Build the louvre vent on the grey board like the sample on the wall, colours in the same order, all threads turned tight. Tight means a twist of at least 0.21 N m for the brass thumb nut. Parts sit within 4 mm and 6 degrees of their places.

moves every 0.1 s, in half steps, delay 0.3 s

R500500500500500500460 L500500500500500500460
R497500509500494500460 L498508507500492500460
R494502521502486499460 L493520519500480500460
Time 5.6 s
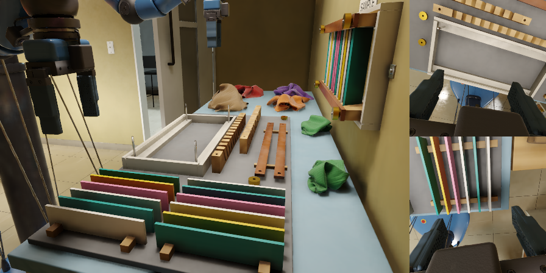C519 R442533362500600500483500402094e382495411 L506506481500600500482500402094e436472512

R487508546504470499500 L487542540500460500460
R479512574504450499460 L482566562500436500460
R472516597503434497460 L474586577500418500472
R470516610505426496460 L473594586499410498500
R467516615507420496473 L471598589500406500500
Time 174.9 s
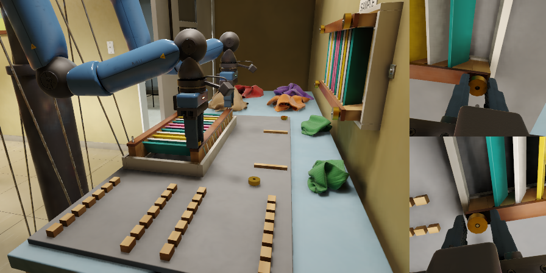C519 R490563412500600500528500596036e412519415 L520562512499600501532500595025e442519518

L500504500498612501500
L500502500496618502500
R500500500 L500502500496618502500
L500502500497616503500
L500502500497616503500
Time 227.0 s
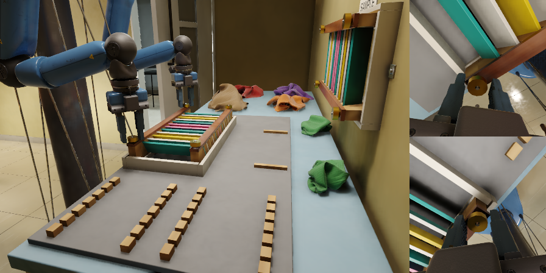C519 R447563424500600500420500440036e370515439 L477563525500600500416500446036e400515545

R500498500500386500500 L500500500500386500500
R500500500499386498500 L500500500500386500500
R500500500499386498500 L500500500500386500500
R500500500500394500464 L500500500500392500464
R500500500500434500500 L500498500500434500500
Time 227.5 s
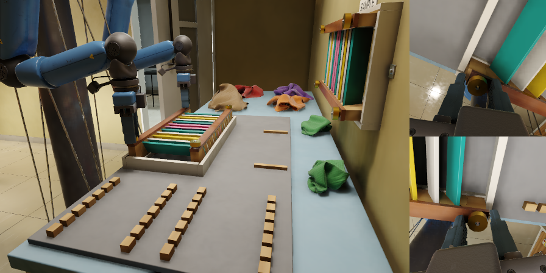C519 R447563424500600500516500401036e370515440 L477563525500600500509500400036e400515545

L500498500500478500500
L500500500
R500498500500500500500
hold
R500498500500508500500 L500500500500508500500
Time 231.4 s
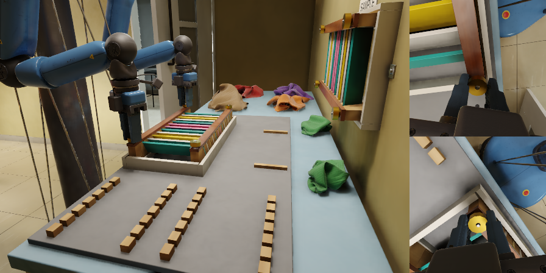C519 R447563424500600500426500567026e370515439 L477563525500600500419500558027e400515545

R499494498 L501492502
R499480498500496500500 L503478501500498500500
R505466487500490500500 L513470510500490500500
R513460470500482500500 L531468521500480500500
R521468454500474500519 L547474532500472500518
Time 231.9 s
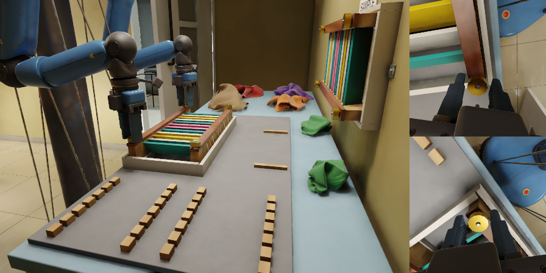C519 R447562424500600500427500568036e370515440 L477563525500600500419500559037e400515545

R528484444500470500500 L555488537501468502500
R530498439500468500500 L558498538503468501500
R528504440500466500500 L556502539502468499500
R528506440498466501500 L554502540500468500500
R527506438498466501500 L556502539500466500500
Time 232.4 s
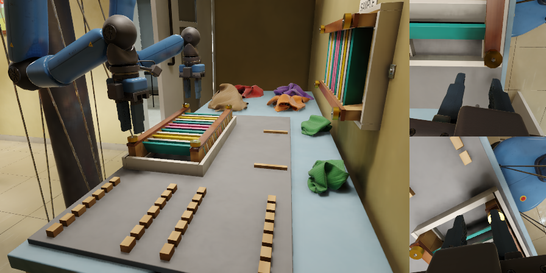C519 R452554415501600500415500553036e380518442 L486556531500600500409500541037e410518539

R527504438498466501500 L556502539502466499500
R528506440500466500500 L556504539502468499500
R529506441500466500500 L555504537502468499500
R527506442497468499500 L553502536502468499500
R522504451497474499500 L544500531500474500500
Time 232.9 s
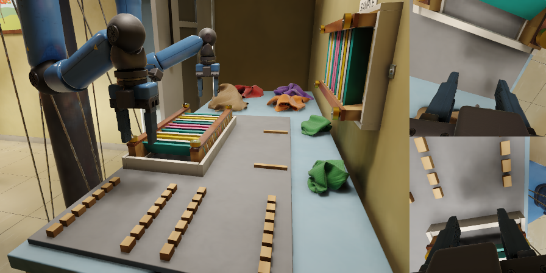C519 R459556397500600501403500523055e395521438 L502556542500600500401500511055e426521536

R514502468500482500500 L529500522499484498500
R507500482500490500500 L516500511501490497500
hold
L500500500500500500500
hold
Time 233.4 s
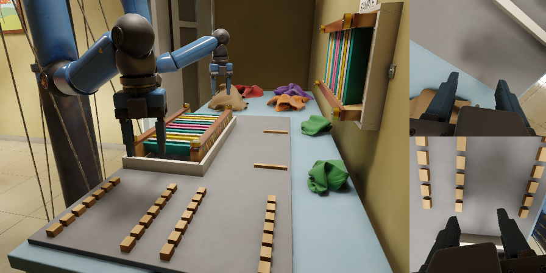C519 R466557384500600501400500497055e406521430 L515557551500600500401500485055e439521538

hold
L500498500
hold
R501502502
hold
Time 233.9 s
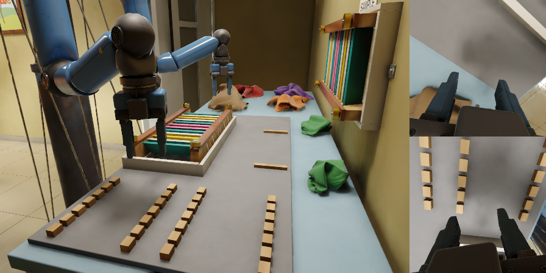C519 R466557383500600500400500496055e406521430 L515557551500600500401500483055e440521538

hold
hold
hold
hold
hold
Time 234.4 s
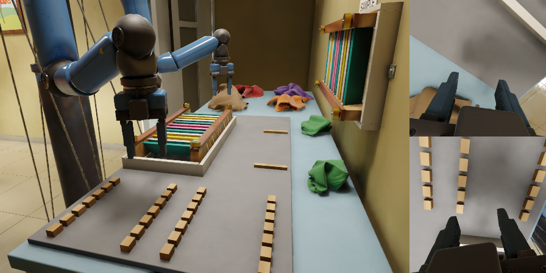C519 R466557383500600500400500496055e406521430 L515557551500600500401500483055e440521538

hold
hold
hold
hold
hold
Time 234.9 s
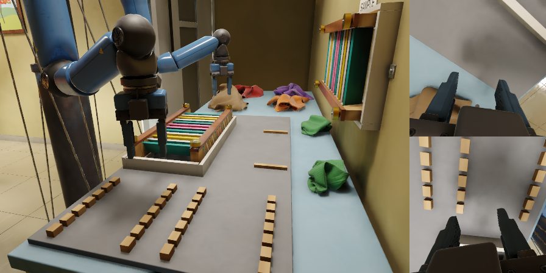C519 R466557383500600500400500496055e406521430 L515557551500600500401500483055e440521538

done
